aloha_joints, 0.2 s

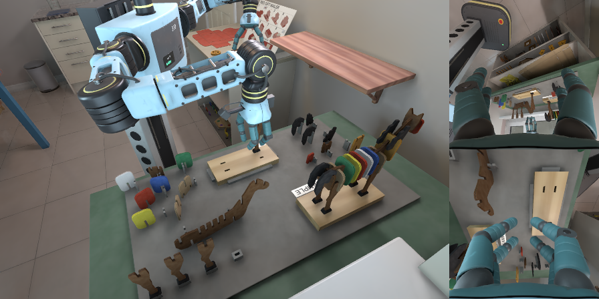R joints 96 60 -88 97 96 -96 -93, 487 -292 1003, -2 3 -100, -65 76 3, 20, tips 19 -18 131, 19 18 132, -19 18 131, -19 -18 131. L joints 94 100 -80 127 -62 86 38, 340 303 1036, 6 -42 -91, 99 14 0, 112, tips 19 66 131, 19 -66 131, -19 -66 131, -19 66 131. Torso joints 681. Base. Camera 583 -768 1419, -26 68 -68, 95 29 -7
[1.639, 1.746, -1.398, 2.225, -1.086, 1.502, 0.656, 1.00, 0.019, 0.066, 0.131, 0.019, -0.066, 0.131, -0.019, -0.066, 0.131, -0.019, 0.066, 0.131, 1.673, 1.043, -1.537, 1.688, 1.667, -1.681, -1.626, 0.17, 0.019, -0.018, 0.131, 0.019, 0.018, 0.132, -0.019, 0.018, 0.131, -0.019, -0.018, 0.131, 0.681, 0.000, 0.000, 0.000]

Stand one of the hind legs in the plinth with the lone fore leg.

[1.638, 1.745, -1.398, 2.225, -1.087, 1.502, 0.656, 1.00, 0.019, 0.066, 0.131, 0.019, -0.066, 0.131, -0.019, -0.066, 0.131, -0.019, 0.066, 0.131, 1.659, 1.176, -1.528, 1.637, 1.638, -1.699, -1.803, 0.18, 0.019, -0.017, 0.131, 0.019, 0.018, 0.132, -0.019, 0.018, 0.131, -0.019, -0.018, 0.131, 0.681, 0.000, 0.000, 0.000]
